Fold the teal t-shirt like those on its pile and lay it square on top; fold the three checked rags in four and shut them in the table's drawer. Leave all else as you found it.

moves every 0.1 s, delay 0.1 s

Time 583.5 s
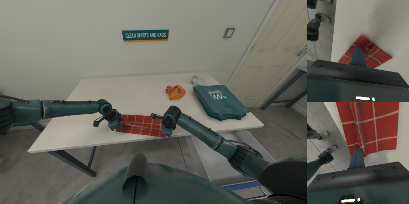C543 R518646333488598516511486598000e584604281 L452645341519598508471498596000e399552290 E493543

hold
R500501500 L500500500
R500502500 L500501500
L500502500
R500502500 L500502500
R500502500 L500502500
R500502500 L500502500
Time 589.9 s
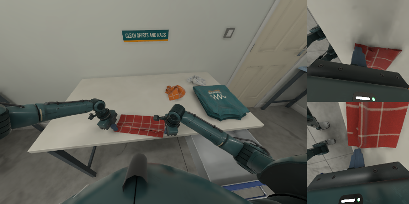C543 R522645332488599511491488599000e588601282 L442647340521598497524497597000e396556287 E493543

R489497500496513495500
R486500500496514496500
R485501500497514496500
R487503500497512497500
R489506500497510498500
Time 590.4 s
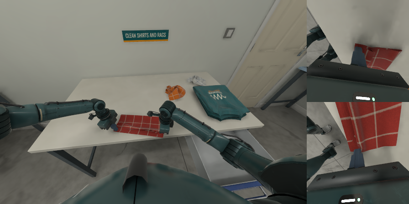C543 R517643332498600506514494599000e577602287 L442647340521598497524497597000e396556287 E493543

R492509500498508498500
R495509500499505499500
R497506500
R499503500500501500500
R500501500
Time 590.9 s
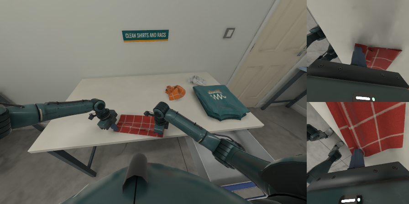C543 R513647332501600503526497596000e572603287 L442647340521598497524497597000e396556287 E493543

hold
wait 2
R500502500
hold
R500503500
hold
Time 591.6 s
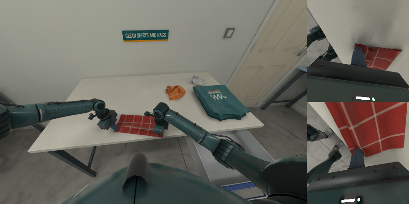C543 R513647332502600503527497596000e571604287 L442647340521598497524497597000e396556287 E493543

R500502500
R500502500
hold
R500502500500499500500
R500502500500498500500
R501502500500496500500
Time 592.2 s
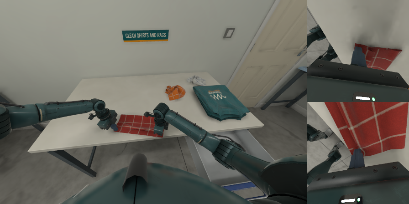C543 R513648332501600503526496597000e572604287 L442647340521598497524497597000e396556287 E493543

R503502500499494500500
R504502500499492500500 L499503499
R504502500500491499500
R505502500500490499500 L499502499
R505502500500489500500
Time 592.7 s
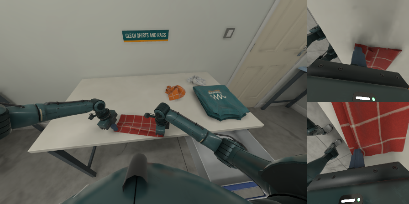C543 R514648332501600503513496599000e573603287 L442647340521598498524497597000e396556287 E493543

R506502500500488500500
R507502500500488499500
R506502500500488499500
R506502499500488499500
R506502499500489499500
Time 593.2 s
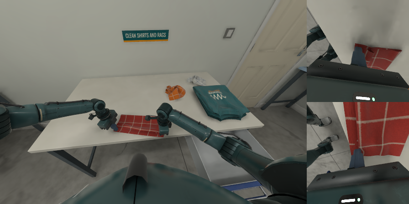C543 R516648332500600504492496600000e577601288 L442647340521598497524497597000e396556287 E493543

R506502500499490500500
R505502500499491500500
R504503500500493499500
R503502500500495499500
R503502500
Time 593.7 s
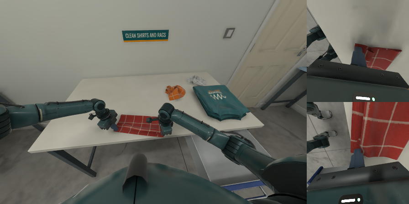C543 R518648332499600504476496597000e580600289 L442647340521598497524497597000e396556287 E493543

hold
hold
hold
R502496500 L499495499
R502489500 L499488499499501501500
R500484500500501500500 L500484501500503501500
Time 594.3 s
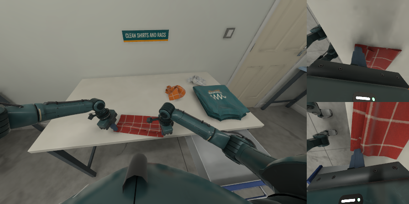C543 R519647332500600503475497597000e580599289 L442646340521598497524498597000e396556286 E493543

R498484502500503500500 L501485503502505501500
R495487508500506501500 L504489507503509502500
R490491513500508501500 L508493512504513504500
R485495518500510501500 L513496517505515504500
R483496522500510501500 L516497520505515504500
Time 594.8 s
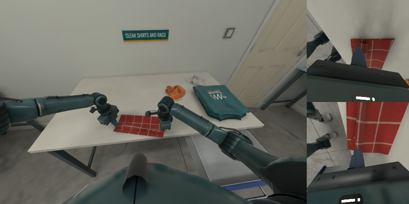C543 R517640335499600503483497598000e578598292 L444640343517599498537495593000e397552288 E493543

R482496524500510502500 L516498521505515504500
R484497523500510502500 L516499520505515504500
R487500519500509501500 L514501518504515504500e522500513
R489502515500507500500 L512503515503515504500
R491506513500506500500 L510506513502515504500
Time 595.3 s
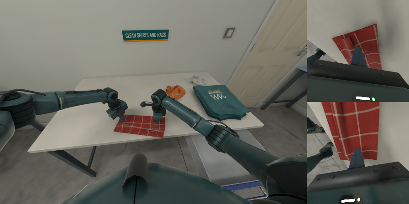C543 R508639347497600503502497600000e566595297 L453639354509600503564492576000e408552295 E493543

R492509512500505500500 L509509511501515504500
R494513510500504500500 L508513509501515503500
R495514509501504501500 L507514508501514503500
R497513507501503501500 L505512506501511503500
R498510504500502500500 L504509504501508502500
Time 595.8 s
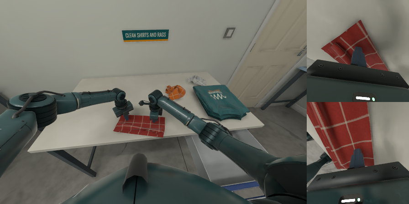C543 R504645353497600503511497599000e560594299 L457644359503600503582495557000e419557299 E493543

R499505502 L501505502
L500502501
R500500500 L500500500500500500500
hold
R500501500500501500500
L500501500
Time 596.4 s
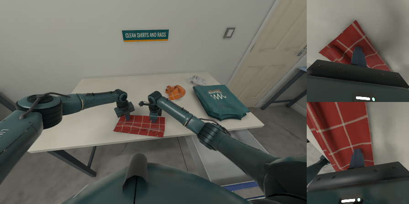C543 R504647354497600503512497599000e558594299 L458646360502600503585496552000e421559300 E493543

R500501500
R500502500 L500502500
L500502500
R500502500 L500502500
R500502500 L500502500
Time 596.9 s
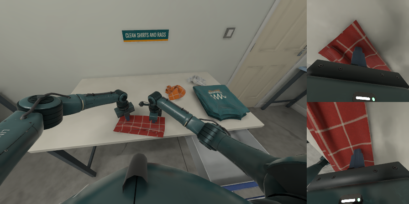C543 R504647354498600503513497599000e558594299 L458647360502600503585496552000e422559300 E493543

R500503500
hold
R500503499
R500503499500499500500 L500502498
R500502497 L500502496500499500500
R501502496500499500500 L500502494500498500500
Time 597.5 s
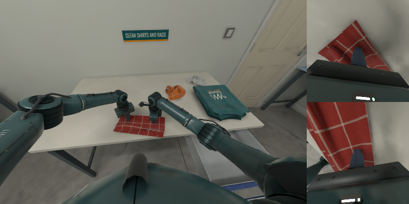C543 R504648354497600504513497599000e558594299 L458647360502600504585496552000e421559300 E493543

R502502494500498500500 L500502492500498500500
R502502493500498500500 L501502490500498500500
R502503492499497500500 L501502488499497500500
R502503492499497500500 L501502486499497500500
R502502491500497500500 L500502485500497500500
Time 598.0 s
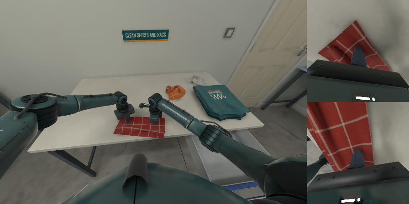C543 R504648352497600504510496599000e560595298 L458647356502600504584496555000e418558299 E493543

R502502489500497500500 L500502484500496500500
R503502489499496500500 L501502483499496500500
R503502489499496500500 L501502482499496500500
R502502489500496499500 L501502482500496500500
R502502488500496499500 L501502482500496500500
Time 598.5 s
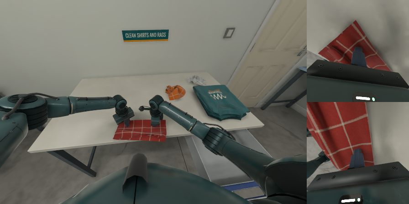C543 R505648346497600503503497600000e563597296 L459647347502600504580496561000e413556297 E493543

R502503488500496500500 L502502482499496500500
R503502488499496500500 L502502481499496500500
R503502489499496500500 L501502482499496500500
R502503490500496500500 L501502483499496500500
R502502490500496500500 L500502485500496500500
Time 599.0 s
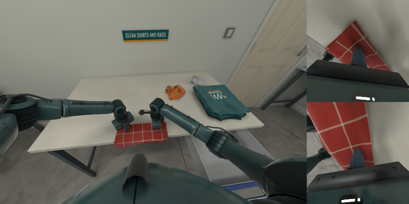C543 R506648341497600503495497600000e567599293 L460647338502600504575496566000e408555295 E493543

R502502490499497500500 L501502485500497500500
R502503492499498500500 L501502487499497500500
R501502493500498499500 L501502489499497500500
R501502494500498499500 L500502491
R501502495499498500500 L500502492500499500500
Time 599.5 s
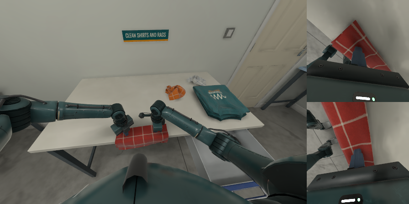C543 R506648336497600503490496599000e569600292 L461647332502600504571496570000e406555294 E493543

R501503496 L500502494
R501502497 L500502496500499500500
hold
R501503499
hold
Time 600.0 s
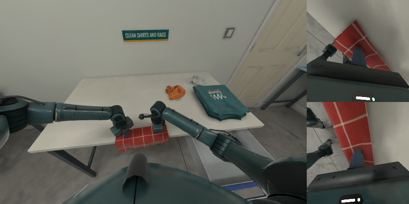C543 R507648335496600503488497599000e570601291 L461647330502600505570495571000e405555293 E493543

hold
hold
hold
hold
hold
